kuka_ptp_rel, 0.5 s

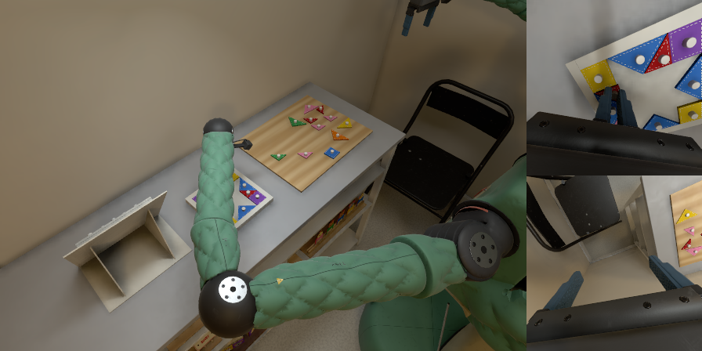R joints 120 55 -92 103 -68 108 -129, 698 -324 307, 0 0 -100, 0 100 0, 110. L joints 123 73 -122 108 99 -87 97, 690 516 35, 0 0 -100, -91 42 0, 10. Torso joints 454. Camera 5 847 912, 54 -38 -75, -58 -81 -1

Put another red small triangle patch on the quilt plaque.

L: PTP_REL {A1 -0.24, A2 -0.28, A3 0.08, A4 -0.35, A5 0.05, A6 0.16, A7 -0.10}
L: GRIP(7.7)
